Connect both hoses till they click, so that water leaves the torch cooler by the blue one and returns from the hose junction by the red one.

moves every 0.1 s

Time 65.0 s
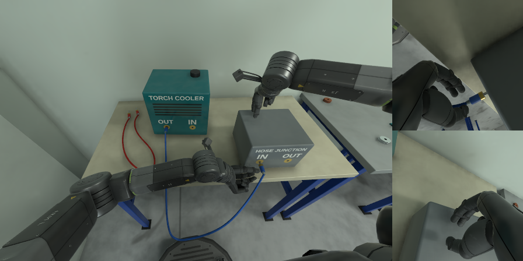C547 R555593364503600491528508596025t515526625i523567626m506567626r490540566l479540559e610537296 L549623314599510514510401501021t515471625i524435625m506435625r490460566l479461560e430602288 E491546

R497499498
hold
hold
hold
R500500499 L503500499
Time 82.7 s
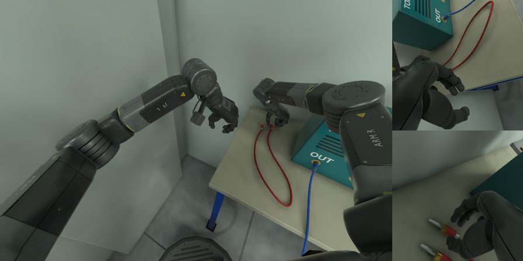C547 R594632385501600503599500486024t515527624i523566625m506567625r490540566l478539559e584551315 L518595343488595530402483514027t515475624i524432625m506432625r490460566l479461559e435569303 E491546

R500513499
R499508499
hold
R499499499
hold
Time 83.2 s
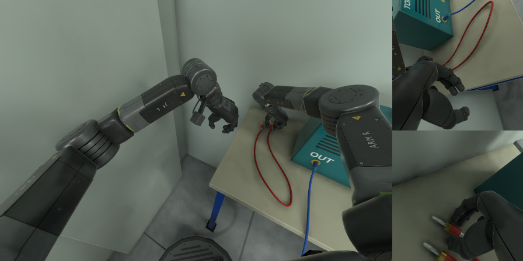C547 R594635385500600504599501486024t515527624i523566625m506566625r490540566l478539559e584554316 L518595343488595530402483514027t515475624i524432625m506432625r490460566l479461559e435569304 E491546

hold
Rt500504500i500497500m500496500
hold
Ri500496500m500496500
Rt500503500i500496500m500496500
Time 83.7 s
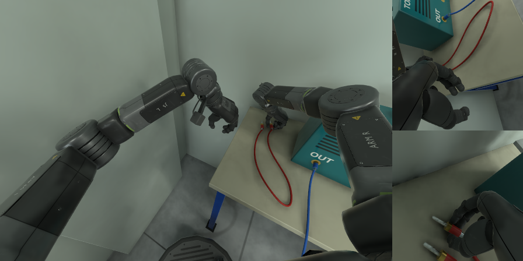C547 R594635385500600504599501486017t515531624i523562625m506562625r490540566l478539559e584554316 L518595343488595530402483514027t515475624i524432625m506432625r490460566l479461559e435569304 E491546

hold
Rt500503500i500496500m500496500
Rt500498500i500496500m500496500
Rt500499500i500501500m500501500
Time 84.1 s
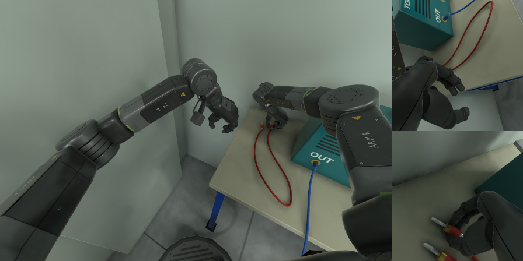C547 R594635385500600504599501486013t515530624i524559625m506559625r490540566l478539559e584554316 L518595343488595530402483514027t515475624i524432625m506432625r490460566l479461559e435569304 E491546

Rt501509498i499498499m500498499r500500499l501501499
Rt501518495i499495498m500496498r500500497l501501498
Rt502521493i499490497m500491496l501500497
Rt501518493i499490496r500500497l501500497
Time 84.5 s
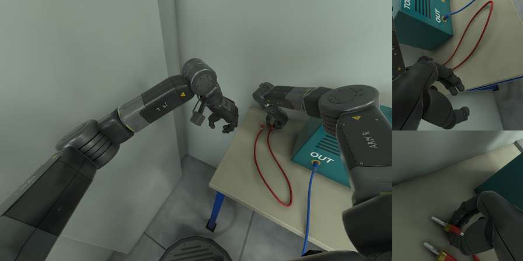C547 R594635385500600504599501486010t516534624i524559625m507559625r490540563l479539557e584554316 L518595343488595530402483514027t515475624i524432625m506432625r490460566l479461559e435569304 E491546

R499493498i498489496m499489495r500500497 L501500499500500498500
R499483497501500499500r500500497l500500498 L504503500499500494500
R498469495502499499500t502518494m499490496r500500497l500500498e515484493 L506506500499501489500
R495457491503498499500r500500497l500500498e522477488 L507508500499501485500
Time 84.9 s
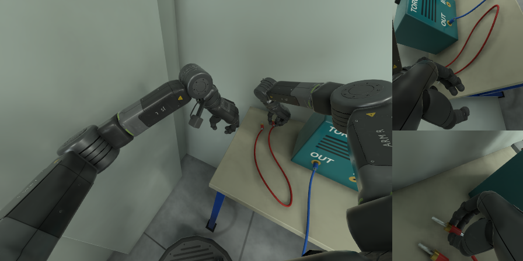C547 R593627384501600506599500487010t515534624i523558625m506558625r490540560l479539554e587550314 L520597344499596529401494515027t515475624i524432625m506432625r490460566l479461559e434573302 E491546

R493451486505497500500e527474485 L508508499499501482500
R492452481506497500500t502519493i499491497r500501498l500501498e528474481 L509509499498502480500
R491454477506496501500e528475478 L508510501498502479500
R490456476507496502500 L508510501498501479500
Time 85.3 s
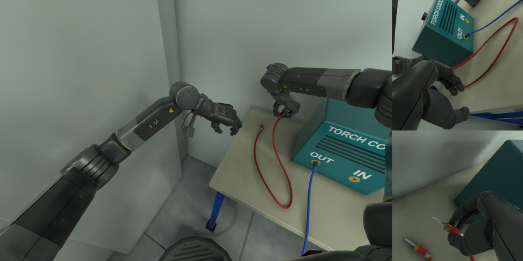C547 R590609378500599513600501492010t515534624i523558625m506558625r491541558l479540552e599539306 L525600344523594526403519516027t515475624i524432625m506432625r490460566l479461559e431585298 E491546

R491457474508496503500r499501499l500501499 L508510501498501479500
R493458471509496504500 L507509501499501479500
R494458470510496504500 L507509501499501479500
R495458469512496505500t501519493r500501499l500501500 L506509501498501479500
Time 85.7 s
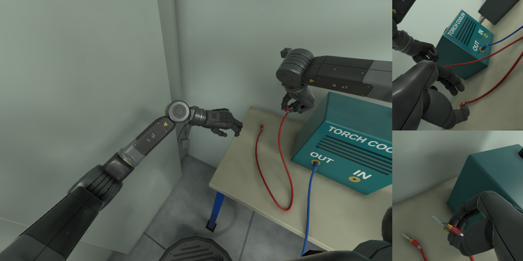C547 R587589366493595529600507499010t516534624i524558625m506558625r490542557l478541551e612533293 L530605345554581523416551517027t515475624i524432625m506432625r490460566l479461559e431598290 E491546

R496458470513495507500 L506507501498501480500
R498459470514495508500 L506507501499501481500
R499461473515495508500 L506506501499500483500
R499465475515496508500 L505506501499500485500e511513489
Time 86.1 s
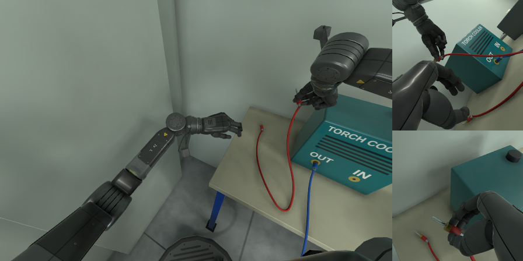C547 R586574356482587546598516508010t515534624i524558625m506559625r490542556l478542551e623536276 L533607346572567520430570516027t515475624i524432625m506432625r490460566l479461559e437608283 E491546

R498472480513496508500 L504504500500500488500e507507494
R497479485510497506500 L503503500500500491500e506504496
R498487491506498504500 L502501500500500494500
R499494496
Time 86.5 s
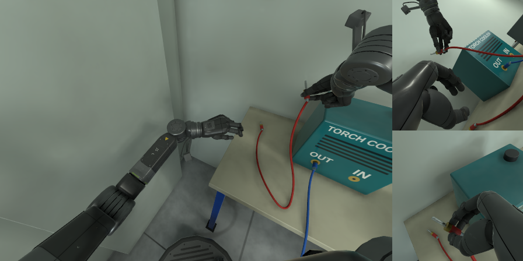C546 R585565350472577558596523515010t515534624i524558625m506559625r490542556l478542551e628541267 L535608346580556520441579516027t515475624i524432625m506432625r490460566l479461559e439610281 E491546

hold
hold
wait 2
R498499499 L498499499
R497499500 B500500499
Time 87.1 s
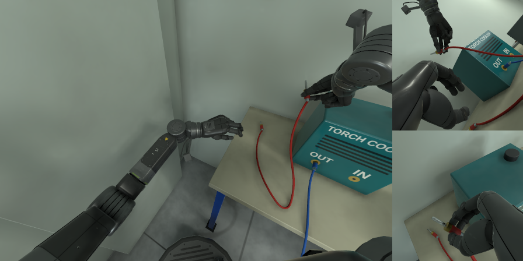C547 R585565350472577557596524515010t515534624i524558625m506559625r490542556l478542551e628541267 L535608346580556520441579516027t515475624i524432625m506432625r490460566l479461559e439610281 E491546

R496498500500499500500 L497499500 B500500498
R496498501 L496499500 B500499497
R495498501 L495499500500499500500 B500499496
R494499502500499500500m499489495r500501499 L494499500 B500499495
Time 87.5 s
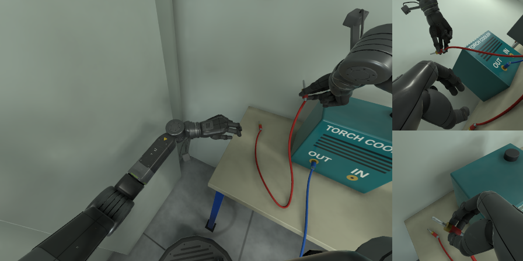C547 R583565351471577557596524516010t515534624i524558625m506559625r490542556l478542551e628541268 L534608347580556521441579515027t515475624i524432625m506432625r490460566l479461559e438611280 E491546

R492499503 L493499500500499500500 B500499494
R491498503500498500500 L491499500500498499500 B501499493
R490498503 L491499501 B501499492
R490499504500498500500 L490499501500498500500 B500498491
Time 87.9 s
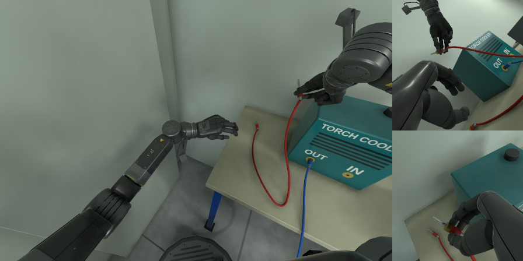C547 R580565353470577556595524518010t515534624i524558625m505558625r490543556l478542551e627539270 L530608347580556522441579514027t515475624i524432625m506432625r490460566l479461559e436612279 E491546

R489499505500498500500 L489499501500498500500 B500498490
R488498504500498500500 L489499500500498500500 B500498489
R486498505500497500500e495490507 L487499501500498500500 B500498487
R485498506500497500500 L485499501500497500500 B501497487
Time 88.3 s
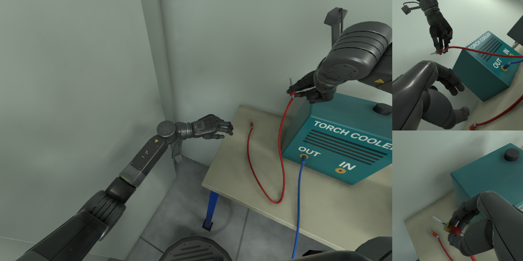C547 R576565355468577555595524521010t515534624i524558625m505558625r490543556l478542551e625536273 L526608348579556525440579512027t515475624i524432625m506432625r490460566l479461559e433612278 E491546

R484498505500497500500 L485499500500497500500 B501497486
R483499506500497500500 L484499501500497500500 B500497486
R483499507500497500500 L484499501500497500500 B500497485
R482498506501497500500 L482498500500497500500 B501497484
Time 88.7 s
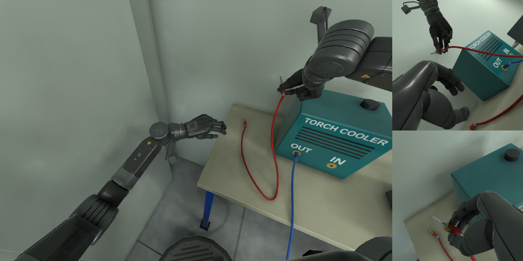C547 R568565358466577554594524526010t515534624i524558625m505558625r490543556l478542551e621532278 L519608349578556529439579509027t515475624i524432625m506432625r490460566l479461559e427613276 E491546

R481498506501496500500 L482498500500497500500 B501497482
R479499506500496500500 L481499500500496500500 B500497482
R478498506500496500500 L480500499500496499500 B500497481
R478498506500496500500 L479500499500496500500 B501496481
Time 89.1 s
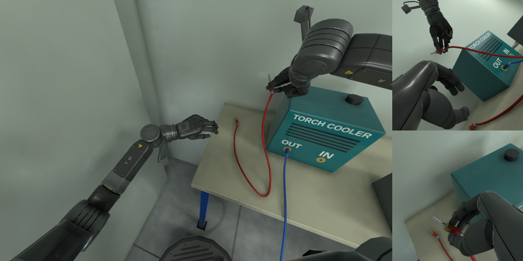C547 R561565361463577552592524530010t515534624i524558625m505558625r490543556l478542551e618529283 L512608349576556532439579506027t515475624i524432625m506432625r490460566l479461559e422614273 E491546

R477499506500496500500 L479498499500496500500 B501496480
R477499507500496500500 L479499500500496500500 B501496480
R476498506500495500500 L478499499500496500500 B500496479
R475498506500495500500e486491513 L477499498501496500500 B500496478
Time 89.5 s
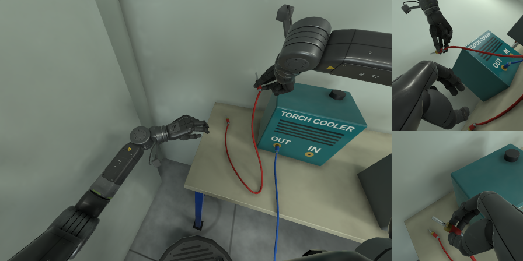C547 R550565364459577549590524537010t515534624i524558625m505558625r490543556l478542551e612526290 L502608349574556537439579502027t515475624i524432625m506432625r490460566l479461559e416615268 E491546

R474499505500495500500e485490513 L476499497501495500500 B501496477
R473498505500496500500 L476499496500495499500 B501496477
R472499505500495500500 L476499497500495500500 B501496477
R473498505500495500500 L476499497500496500500 B501496477
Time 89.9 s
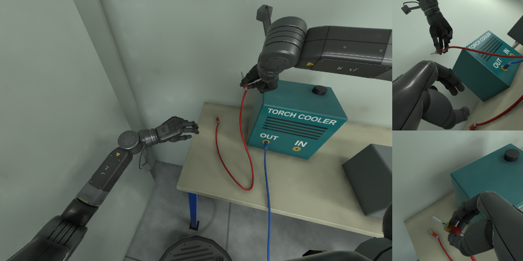C547 R539565367456577547587524543010t515534624i524558625m505558625r490543556l478542551e606523296 L492608349571556543439579498027t515475624i524432625m506432625r490460566l479461559e410616263 E491546

R472498504500495500500 L475499496500495500500 B501495476
R471499503500495500500 L475500495500495500500 B500495476
R471499503501495501500 L475499495500495500500 B500495476
R471498502501495501500 L474498494500495500500 B501496475
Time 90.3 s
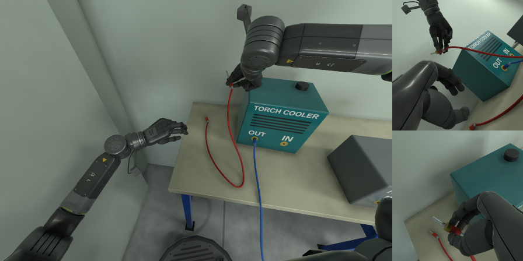C547 R527565369453576544584524549010t515534624i524558625m505558625r490543556l478542551e598521302 L482609347568556548439579493027t515475624i524432625m506432625r490460566l479461559e403616257 E491546

R471498502500495500500e480493511 L474499494500495500500 B501496475
R470499503500495500500 L475499494500495500500 B501495475
R470499501500495500500 L475499493500495500500e490502482 B501495475
R471498501500495500500t502518494m500489494 L475499492500495500500e491501481 B501495474
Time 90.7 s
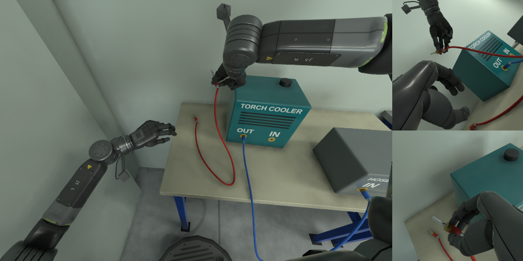C547 R515565370450577540580524555010t515534624i524558625m505558625r490543556l478542551e590519306 L471608345564556553440579489027t515475624i524432625m506432625r490460566l479461559e398616249 E491546

R471498500500494500500 L475499492500495500500e490500481 B500495474
R470498499500494500500 L475499492501495500500e488498482 B500495475
R471499498500495500500 L476499491500495500500e488498481 B501496475
R471498498500495500500 L476499491500495500500e490497481 B501496475
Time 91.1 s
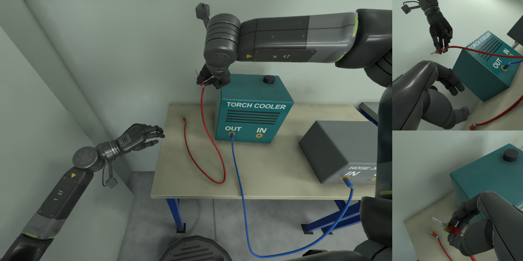C546 R502565370447577536576524561010t515533624i523558625m506558624r490543556l478542551e581518310 L460608342560556557441579484027t515475624i524432625m506432625r490460566l479461559e393615242 E491546

R471499499500495500500 L476499491500495500500e490497480 B501495475
R471499498500495500500 L476500490500495500500 B501495475
R472499497500495501500 L478499489500495500500 B501495475
R473499496500495501500 L478499489500495500500 B500496475
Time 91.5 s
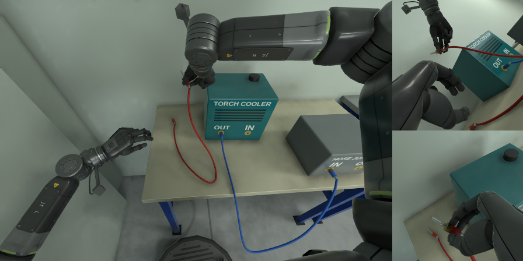C547 R489565369444577532571524566010t515533624i523558625m506558624r490543556l478542551e573518313 L450608338555556562442579480027t515475624i524432625m506432625r490460566l479461559e390614233 E491546

R473499496501495500500 L479499489500495500500 B500496476
R473498495501495500500 L479499488500496500500 B501496476
R473498495500495500500 L479499488500496500500 B501495477
R475499496500495500500 L480499489500495500500 B501495477
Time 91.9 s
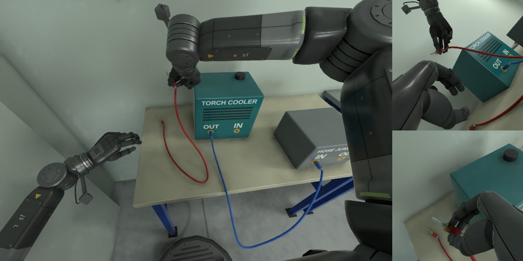C546 R479565368443577528567523571010t515533624i523558625m506558624r490543556l478542551e565518315 L442608335552556565444579477027t515475624i524432625m506432625r490460566l479461559e387612226 E491546

R477499495500495500500 L482499490500495500500 B501496478
R477499494500496500500 L483499489500496500500 B501496478
R476499494500496500500 L482499488500496500500 B500496478
R477498494500496501500 L483499488500496500500 B500496479
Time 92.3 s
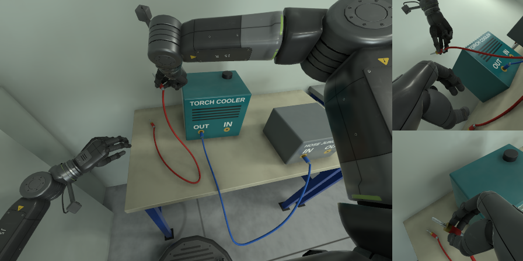C547 R467565366441577524561523575010t515533624i523558625m506558624r490543556l478542551e556518316 L433608330547556568446579472027t515475624i524432625m506432625r490460566l479461559e385610217 E491546

R479498493500496501500e483498500 L484499488501496500500 B501496480
R480499493500496500500 L485499489500496500500 B501496481
R481499495500496500500 L485499490500496501500 B500497481
R481499494500496500500 L485499489500496501500 B500497481
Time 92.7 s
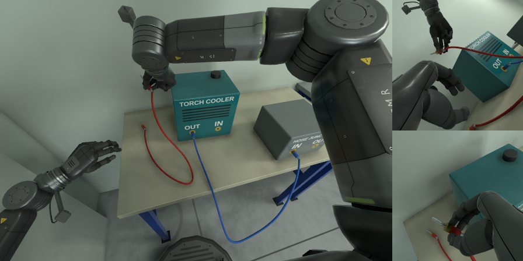C547 R458565363439577521557524579010t515533624i523558625m506558624r490543556l478542551e549518316 L425609325543556571447579469027t515475624i524432625m506432625r490460566l479461559e385609210 E491546

R482499493500496500500 L487499489500496500500 B501497483
R483499493500496500500 L488499490500497500500 B501497484
R484499494500497501500 L489499491500497500500 B500497484
R485499494500497501500 L489499491500497500500 B500497485
